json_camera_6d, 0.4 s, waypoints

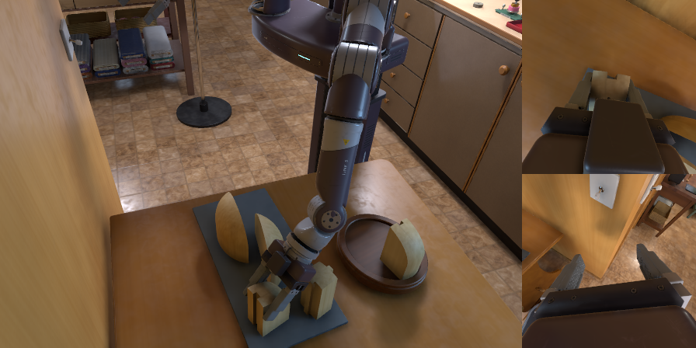R -366 -477 1175, -63 77 -6, -77 -61 21, 94. L -1 256 807, -57 81 15, -59 -53 62, 57. Base. Camera 816, 1 -76 -65
{"right": {"position": [-0.366, -0.477, 1.175], "rotation": [-0.129, -0.178, -0.976, -0.765, -0.608, 0.212], "gripper": 0.094}, "left": {"position": [-0.001, 0.256, 0.807], "rotation": [-0.580, -0.257, -0.773, -0.587, -0.527, 0.615], "gripper": 0.057}, "base": [0.000, 0.000, 0.000]}

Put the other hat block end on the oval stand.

{"right": {"position": [-0.366, -0.477, 1.174], "rotation": [-0.128, -0.179, -0.976, -0.765, -0.608, 0.212], "gripper": 0.094}, "left": {"position": [0.001, 0.200, 0.758], "rotation": [-0.579, -0.257, -0.774, -0.588, -0.526, 0.615], "gripper": 0.036}, "base": [0.000, 0.000, 0.000]}
